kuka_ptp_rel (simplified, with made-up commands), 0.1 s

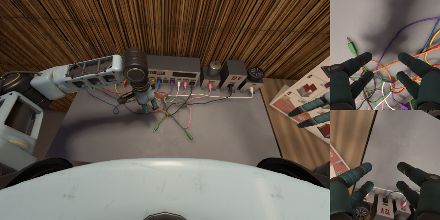R joints 69 122 -57 135 108 -93 -91, 260 -422 213, 0 0 -100, -30 96 0, 40, tips 18 -28 131, 19 28 131, -19 28 131, -19 -29 131. L joints 70 36 -79 120 76 -97 -64, 369 78 87, 0 0 -100, 83 56 0, 41, tips 18 29 131, 19 -28 131, -19 -28 131, -19 29 131. Torso joints 713. Base. Head 0 63. Camera 115 -1 542, 45 0 -89, 0 -100 0

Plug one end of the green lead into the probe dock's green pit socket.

R: GRIP(40.3)
L: PTP_REL {A1 0.16, A2 -1.54, A3 -0.41, A4 -0.04, A5 -0.12, A6 -0.18, A7 -0.98}
L: GRIP(40.7)
